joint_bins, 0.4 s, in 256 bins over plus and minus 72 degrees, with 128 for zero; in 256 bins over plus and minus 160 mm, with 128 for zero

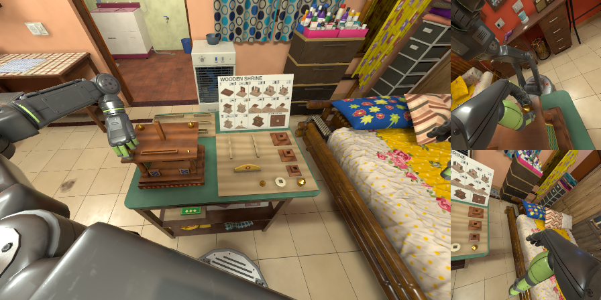R joints 104 73 -69 124 -101 100 -119, 409 -319 1183, 0 0 -100, 96 -26 0, 96, tips 15 -12 123, 21 106 124, 4 106 125, -13 107 122, -28 104 102. L joints 90 78 -97 84 117 -110 -133, 324 467 978, 0 0 -100, 78 62 0, 14, tips 20 -32 124, 23 -59 124, 6 -63 125, -10 -43 56, -22 -42 51. Torso joints 454. Base. Head 18 50. Camera 94 26 1418, 61 20 -77, 31 -95 0

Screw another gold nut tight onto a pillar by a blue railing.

128 128 128 128 128 128 128 255 128 128 128 128 128 128 128 128 128 128 128 128 128 128 128 128 126 129 130 122 124 119 2 128 128 128 128 128 128 128 128 128 128 128 128 128 128 128 128 128 128 128 128 128
